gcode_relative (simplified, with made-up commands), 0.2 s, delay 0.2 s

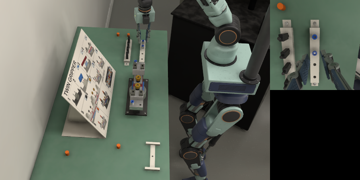R 397 -236 80, 0 0 -100, -96 -27 0, 30. Base. Camera 360 1154 1144, 4 -69 -73, -100 -7 1

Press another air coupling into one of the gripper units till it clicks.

G91 G1 X-0.2 Y-0.1 Z-5.1
